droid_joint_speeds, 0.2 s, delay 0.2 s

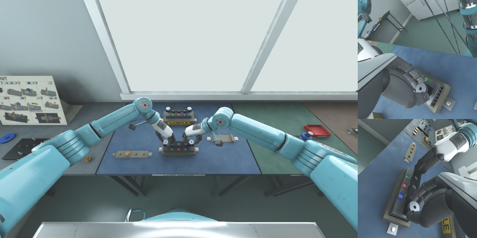R joints 53 34 -68 96 70 -56 -23, 439 -66 75, 0 -1 -100, 26 97 -1, 17, tips 15 31 124, 23 63 125, 6 63 125. L joints 57 23 -64 75 91 -78 -74, 440 67 75, 0 0 -100, 42 91 0, 18, tips 16 -29 125, 24 -62 125, 6 -62 125. Torso joints 401. Base. Head 0 48. Camera 118 0 606, 67 0 -74, 0 -100 0

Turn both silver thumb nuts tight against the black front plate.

[-0.55, -0.47, 0.31, 0.37, -1.83, -1.09, 2.14, 0.97, -0.005, -0.025, 0.010, 0.000, 0.010, 0.005, 0.000, 0.011, 0.006, 0.38, -0.78, -0.44, -1.14, -0.19, -0.90, -2.01, 0.96, -0.005, 0.011, 0.000, 0.000, -0.005, 0.000, 0.000, -0.005, 0.000, 0.001, 0.000, 0.000, 0.00, 0.00, 0.00]
